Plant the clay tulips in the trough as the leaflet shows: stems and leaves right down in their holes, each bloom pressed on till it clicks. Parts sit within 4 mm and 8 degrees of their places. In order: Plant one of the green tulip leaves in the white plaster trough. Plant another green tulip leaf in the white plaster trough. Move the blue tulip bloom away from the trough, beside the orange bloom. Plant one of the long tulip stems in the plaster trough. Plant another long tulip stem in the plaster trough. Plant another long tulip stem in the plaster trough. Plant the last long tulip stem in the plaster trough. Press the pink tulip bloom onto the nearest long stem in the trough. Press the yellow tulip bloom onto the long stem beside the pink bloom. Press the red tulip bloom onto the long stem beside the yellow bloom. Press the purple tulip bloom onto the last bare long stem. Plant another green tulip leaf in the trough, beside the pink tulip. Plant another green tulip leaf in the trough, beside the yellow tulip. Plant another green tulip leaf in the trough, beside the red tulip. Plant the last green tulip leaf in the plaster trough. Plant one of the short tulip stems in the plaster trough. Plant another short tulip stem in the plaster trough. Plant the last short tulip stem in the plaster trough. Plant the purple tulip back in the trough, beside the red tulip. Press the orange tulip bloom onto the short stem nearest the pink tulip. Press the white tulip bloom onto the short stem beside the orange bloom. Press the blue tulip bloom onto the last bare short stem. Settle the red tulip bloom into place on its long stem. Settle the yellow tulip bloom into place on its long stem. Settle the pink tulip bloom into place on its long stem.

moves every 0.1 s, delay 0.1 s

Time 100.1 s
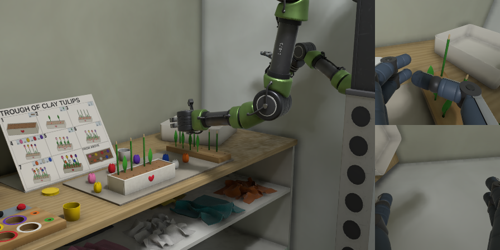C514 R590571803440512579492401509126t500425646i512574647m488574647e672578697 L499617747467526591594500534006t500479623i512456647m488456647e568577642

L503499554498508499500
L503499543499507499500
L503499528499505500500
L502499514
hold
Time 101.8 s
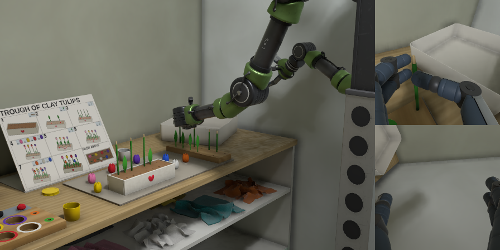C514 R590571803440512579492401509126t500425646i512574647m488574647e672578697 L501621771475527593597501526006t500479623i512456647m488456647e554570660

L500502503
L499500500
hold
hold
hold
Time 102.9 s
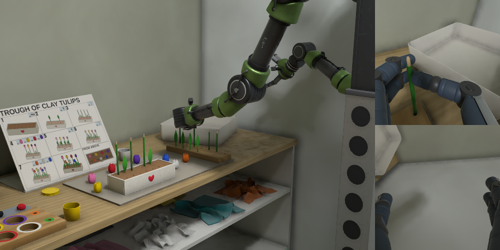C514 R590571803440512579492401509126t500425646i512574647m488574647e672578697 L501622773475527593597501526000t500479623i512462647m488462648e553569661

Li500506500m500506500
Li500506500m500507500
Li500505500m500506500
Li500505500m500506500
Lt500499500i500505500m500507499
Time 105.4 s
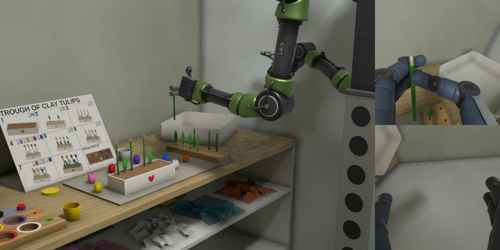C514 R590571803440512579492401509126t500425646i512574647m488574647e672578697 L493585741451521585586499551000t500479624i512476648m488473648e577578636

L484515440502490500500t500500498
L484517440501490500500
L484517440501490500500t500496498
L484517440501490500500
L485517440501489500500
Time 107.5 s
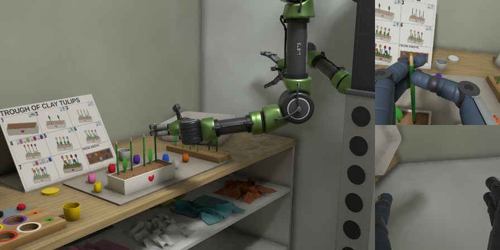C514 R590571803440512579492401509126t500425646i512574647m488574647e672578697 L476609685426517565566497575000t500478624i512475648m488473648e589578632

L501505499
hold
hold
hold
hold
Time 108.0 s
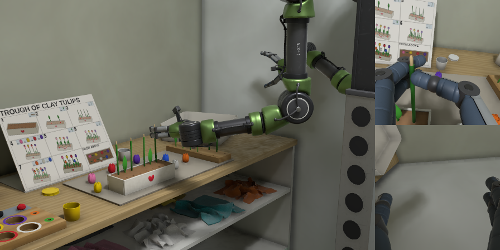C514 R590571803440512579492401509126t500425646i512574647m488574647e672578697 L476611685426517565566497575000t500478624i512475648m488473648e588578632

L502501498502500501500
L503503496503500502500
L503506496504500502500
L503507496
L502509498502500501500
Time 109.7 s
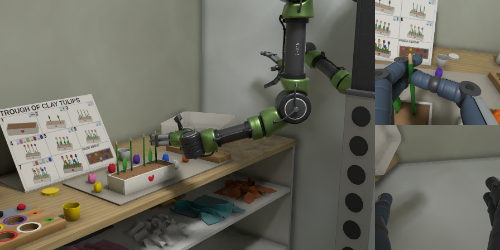C514 R590571803440512579492401509126t500425646i512574647m488574647e672578697 L477617683426512566566495575000t500479623i512469649m488466649e586578632

Lt500501500i500494500m500494500
Lt500499501i500496499m500496499
Li500497499m500497499
Lt500498500i500497498m500497498
Li500496499m500497499
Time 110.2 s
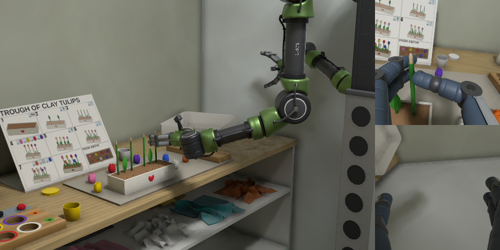C514 R590571803440512579492401509126t500425646i512574647m488574647e672578697 L477617683426512566566495575001t500479623i512463648m488460648e586578632

Li500496499m500496499
Li500495499m500497499
Li500496499
hold
hold
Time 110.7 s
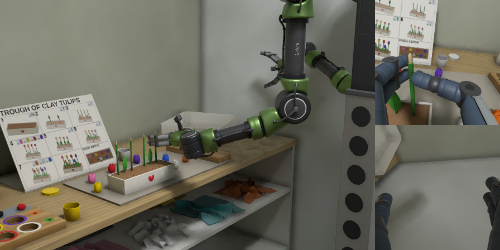C514 R590571803440512579492401509126t500425646i512574647m488574647e672578697 L477617683426512566566495575005t500478623i512457647m488456647e586578632

L503498500
L506497498
L510495490
L513494481
L515493477
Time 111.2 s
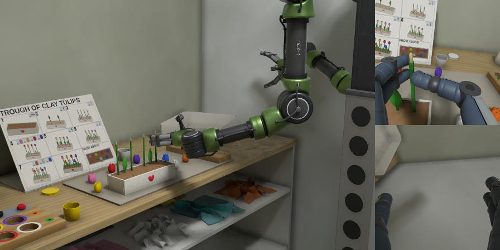C514 R590571803440512579492401509126t500425646i512574647m488574647e672578697 L479616681426512566566495575005t500478623i512456647m488456647e589578633

L514492479
L510494486
hold
L502499498
hold
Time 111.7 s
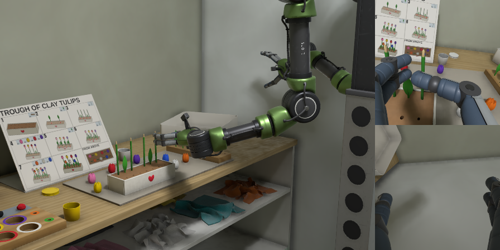C514 R590571803440512579492401509126t500425646i512574647m488574647e672578697 L483614675426512566566495575005t500478623i512456647m488456647e593578634

hold
L498491493498499497500t500533519i500514500m500515500
L493482487495499493500t500548522
L486472479491498489500t500545519
L479466474489498486500t500530508i500506500
L469465472487497484500
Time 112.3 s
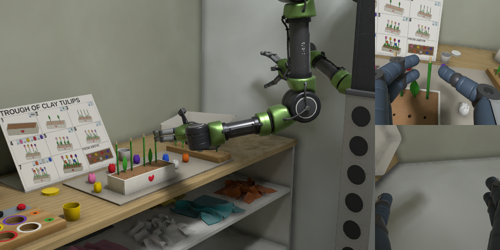C514 R590571803440512579492401509126t500425646i512574647m488574647e672578697 L480608671427523564565495576035t500521644i512469647m488469647e592578634

L462469473486497483500
L460479479486497483500
L461487484486497483500
L459495489486497483500
L455500492486497482500
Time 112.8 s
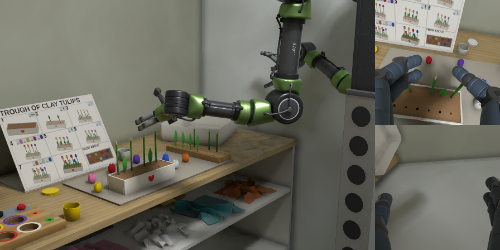C514 R590571803440512579492401509126t500425646i512574647m488574647e672578697 L464599661434554553560495580043t500530646i512470647m488470647e572578631

L450504494486497482500
L447505495486497483500
L445506496486497483500
L445507496486497483500
L446507496486497483500
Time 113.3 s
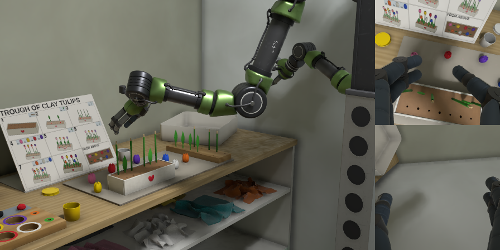C514 R590571803440512579492401509126t500425646i512574647m488574647e672578697 L443601658448576538556496583043t500530646i512470647m488470647e548572629

L449506496487497484500
L458504496489498487500
L470503497491498491500
L484501498495499495500
hold
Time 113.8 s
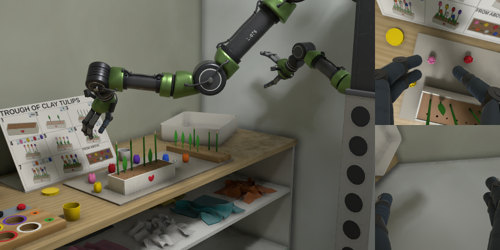C514 R590571803440512579492401509126t500425646i512574647m488574647e672578697 L422605656467592521552499585043t500530646i512470647m488470647e517552631

hold
hold
hold
hold
R501501500 L501501501
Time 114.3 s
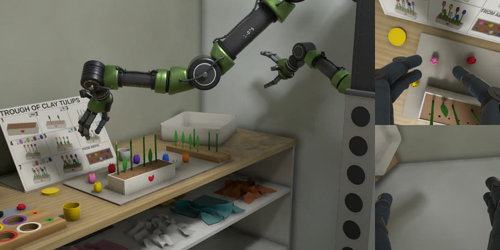C514 R590571803440512579492401509126t500425646i512574647m488574647e672578697 L421605656468593520552500585043t500530646i512470647m488470647e516551631

R502506500e499507501 L501506500e499506501
R502514500e499515501 L502513500e499514501
R502523500e500522501 L502521500e499521501
R501529500e501525499 L502528500e499523501
R501529500e500525500 L501528500e498524501
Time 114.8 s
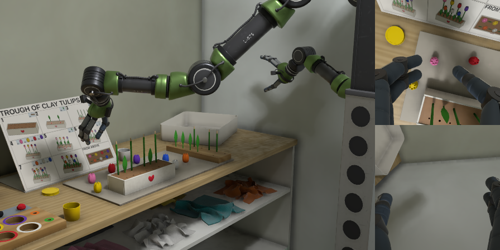C514 R590578803440512579492401509126t500425646i512574647m488574647e672584697 L421613656468593520552500585043t500530646i512470647m488470647e516557631

R501528500e500525500 L501527500e499524501
R502526500e500525500 L501524500e499524501
R502525500e500525500 L502524500e499524501
R502524500e499525501 L502523500e499524501
R502524500e499525501 L502523500e499524501
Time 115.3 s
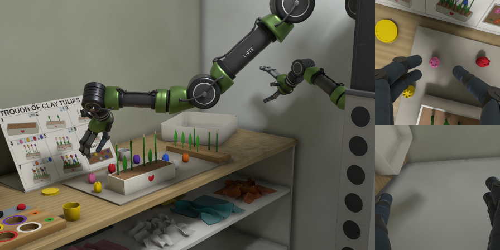C514 R590590803440512579492401509126t500425646i512574647m488574647e672595696 L421624656468593520552500585043t500530646i512470647m488470647e516568631

R501523500e499525501 L501522500e499524501
R501523500e499525501 L501522500e499524501
R501522499e499525501 L501521500e499524501
R502518499e498526503 L501517500e499524501
hold
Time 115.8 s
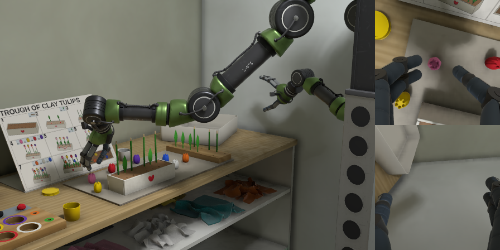C514 R590600803440512579492401509126t500425646i512574647m488574647e672606696 L421634656468593520552500585043t500530646i512470647m488470647e516579631

hold
hold
hold
R501501500 L500507500499500500500
L499515501
L498520502
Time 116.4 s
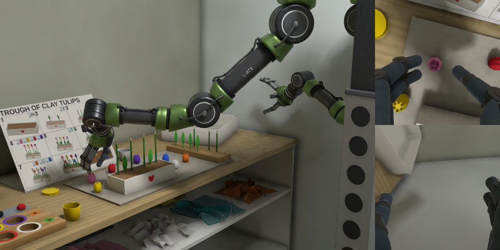C514 R590601803440512579492401509126t500425646i512574647m488574647e672608697 L421637656468593520552500585043t500530646i512470647m488470647e515580631

L499521501
L501519500
L502516500
L502510500500500500500
hold
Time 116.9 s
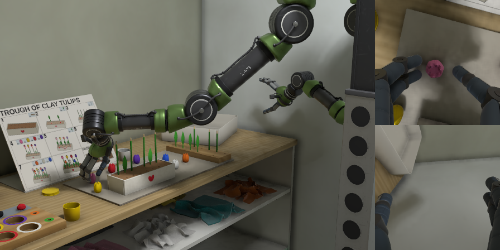C514 R590601803440512579492401509126t500425646i512574647m488574647e672608697 L420645657468593519552500585043t500530646i512470647m488470647e514579632

hold
hold
hold
Lt500495500i500505500m500505500
hold
Lt500495500i500505500m500505500
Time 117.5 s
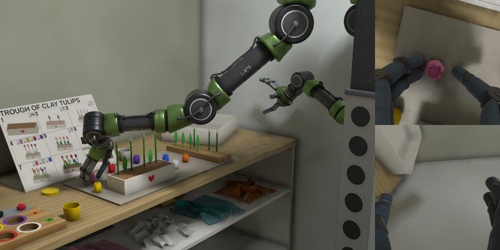C514 R590601803440512579492401509126t500425646i512574647m488574647e672608697 L420646657468593519552500585037t500527646i512473647m488473647e514578632

Lt500495500i500505500m500505500
Lt500495500i500505500m500505500
Lt500495500i500505500m500505500
Lt500495500i500505500m500505500
Lt500495500i500505500m500505500
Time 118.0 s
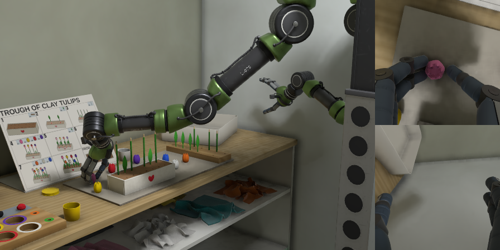C514 R590601803440512579492401509126t500425646i512574647m488574647e672608697 L420646657468593519552500585024t500521646i512479647m488479647e514578632

Lt500495500i500505500m500505500
Lt500499500i500502500m500502500
Lt500488495i500509497m500509497
Lt500476488i500518492m500518492
Lt500468481i500526488m500526488
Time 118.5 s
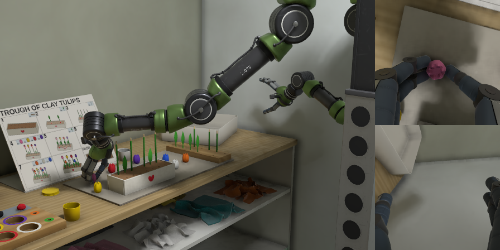C514 R590601803440512579492401509126t500425646i512574647m488574647e672608697 L420646657468593519552500585017t500516645i512482647m488483647e514578632

Lt500470483
L501497500i500526488
L501493500t500472485m500526488
L501486500500498500500i500527487
L502478500500496500500
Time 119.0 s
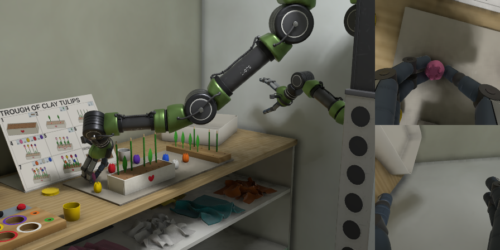C514 R590601803440512579492401509126t500425646i512574647m488574647e672608697 L420644657468593519552500586015t500515644i512482647m488483646e514579632

L503470500500493500500
L507464500500492500500
L513459501500490500500
L521452501500488500500
L527448501500487500500
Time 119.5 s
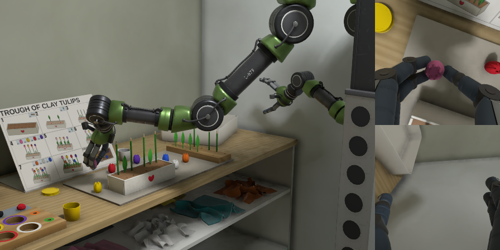C514 R590601803440512579492401509126t500425646i512574647m488574647e672608697 L422631657466593515542500591015t500515644i512482647m488483646e519584632

L531445500500486500500
L532444500500486500500
L533445499500485500500
L537451493501484500500
L542461484501484500500
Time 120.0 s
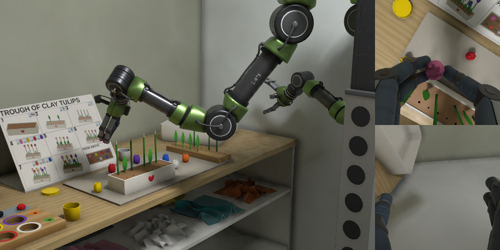C514 R590601803440512579492401509126t500425646i512574647m488574647e672608697 L437606656463593507519500598015t500515644i512482647m488483646e531593633

L544473475500485500500
L544486469500485500500
L534498471500488500500
L519509479t500473486
L506512488500497499500
